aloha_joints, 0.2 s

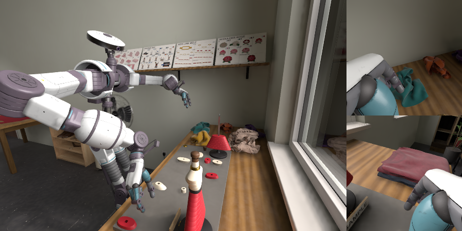R joints 93 85 -124 122 -151 83 -13, 440 -596 889, 37 -9 -92, -22 -97 0, 36, tips 22 19 153, 21 97 155, 8 55 93. L joints 91 55 -87 133 47 -114 153, 572 244 1123, 38 -9 -92, -24 -97 0, 43, tips 22 -14 153, 22 -101 155, 9 -54 93. Torso joints 555. Base. Camera 639 -1113 1378, -14 96 -25, 99 14 -4
[1.580, 0.956, -1.511, 2.325, 0.812, -1.998, 2.678, 0.36, 0.022, -0.014, 0.153, 0.022, -0.101, 0.155, 0.009, -0.054, 0.093, 1.626, 1.489, -2.156, 2.121, -2.630, 1.450, -0.221, 0.31, 0.022, 0.019, 0.153, 0.021, 0.097, 0.155, 0.008, 0.055, 0.093, 0.555, 0.000, 0.000, 0.000]

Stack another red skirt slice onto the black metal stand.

[1.580, 0.956, -1.511, 2.324, 0.812, -2.000, 2.678, 0.36, 0.022, -0.014, 0.153, 0.022, -0.101, 0.155, 0.009, -0.055, 0.092, 1.578, 1.581, -2.169, 2.141, -2.708, 1.389, -0.222, 0.30, 0.021, 0.018, 0.153, 0.021, 0.097, 0.155, 0.008, 0.054, 0.092, 0.555, 0.000, 0.000, 0.000]
